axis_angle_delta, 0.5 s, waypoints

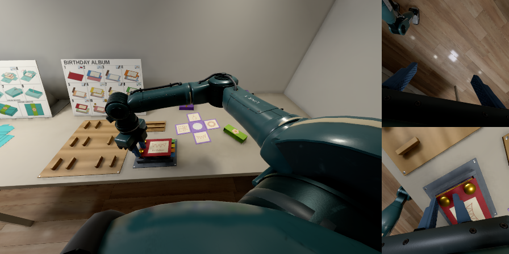R 457 -38 56, 0 0 -100, 70 -72 0, 31. L 164 571 236, 0 0 -100, 0 100 0, 110. Base. Head -33 44. Camera 98 -44 470, 61 -39 -70, -54 -84 0

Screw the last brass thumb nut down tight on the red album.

right position: 0.0 0.0 0.0; rotation: -0.11 0.09 -0.99 0.1; gripper: 1.3
left position: 0.0 0.0 0.0
base: 0.0 0.0 0.0
